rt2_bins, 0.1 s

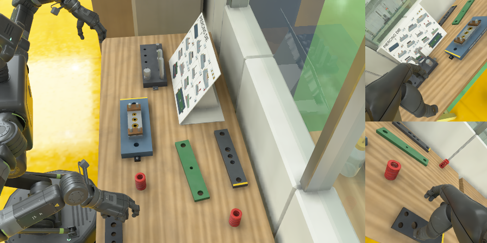R 356 -488 66, 0 1 -100, 99 -13 0, 78, tips 15 0 124, 24 93 126, 6 93 125, -10 40 66, -22 39 59. L 372 272 222, 0 0 -100, -90 43 0, 68, tips 15 -5 124, 23 -88 125, 6 -89 125, -10 -40 66, -21 -39 59. Base. Camera 384 -1108 1163, 19 65 -74, 97 -26 1

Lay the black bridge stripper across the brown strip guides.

0 121 119 123 128 128 128 46 128 128 128 128 128 128 128 128 128 128 128 128 128 128 128 128 128 128 128 128 128 72 128 128 128 128 128 128 128 128 128 128 128 128 128 128 128 128 128 128
